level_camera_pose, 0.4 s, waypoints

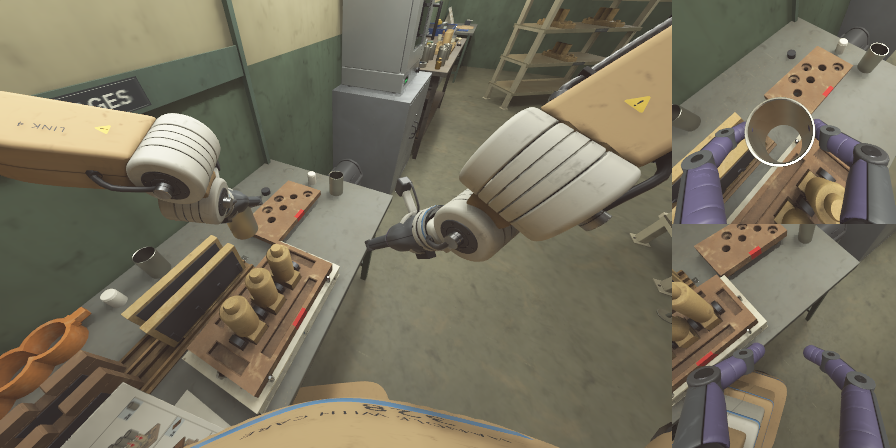R 105 359 288, -18 82 54, 94 -1 33, 40, tips 0 -28 146, 0 28 147. L -239 368 393, -21 70 68, 96 0 29, 58, tips 0 34 145, 0 -41 146. Base. Camera 688, 0 74 68, 100 0 0
R526590322482582554594499533040t500500500i500500500 L440592348479570568596500529058t500500500i500500500 B500500500

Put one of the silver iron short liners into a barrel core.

L461585332494571571600500508043t500468488i500546484
